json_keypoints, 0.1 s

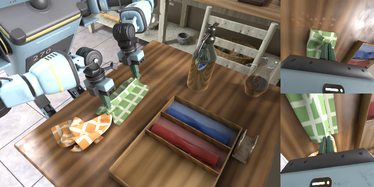R 523 -61 831, 25 1 -97, 97 7 25, 2. L 504 152 831, 25 3 -97, 97 7 25, 2. Base. Camera 961 -422 1446, -43 56 -71, 80 60 0
{"right": {"points": [493.3, -61.7, 947.1, 512.3, -61.8, 828.1, 533.8, -60.2, 833.6]}, "left": {"points": [474.7, 148.4, 947.1, 514.9, 152.6, 833.6, 493.9, 151.0, 828.2]}, "base": [0.0, 0.0, 0.000]}

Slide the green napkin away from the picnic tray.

{"right": {"points": [502.0, -61.2, 928.7, 527.1, -60.8, 810.8, 550.8, -58.9, 818.5]}, "left": {"points": [481.1, 148.5, 928.8, 527.6, 153.4, 817.8, 508.6, 151.7, 811.6]}}
